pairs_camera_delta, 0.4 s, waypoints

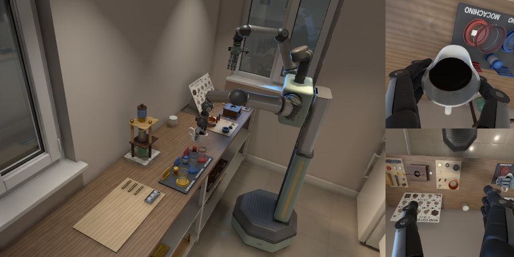R 309 -478 2073, -8 85 52, -33 46 -82, 126, tips 0 -75 145, 23 74 147, 0 74 147, -23 74 147. L 41 43 1946, -23 80 55, -35 45 -82, 80, tips 0 51 145, 23 -42 146, 0 -47 147, -23 -40 147. Base. Camera 1198, 9 -85 -52

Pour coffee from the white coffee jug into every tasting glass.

R: position x=+0 y=+0 z=-1 | L: position x=-26 y=+30 z=-57 rotation rx=+1.4 ry=-1.3 rz=+3.4 grip=-15 thumb thumb_x=+0 thumb_y=-29 thumb_z=-3 index index_x=+0 index_y=+16 index_z=-2 middle middle_x=+0 middle_y=+17 middle_z=-1 ring ring_x=+0 ring_y=+16 ring_z=-2 | base forward=+0 left=+0 turn_left=+0.0
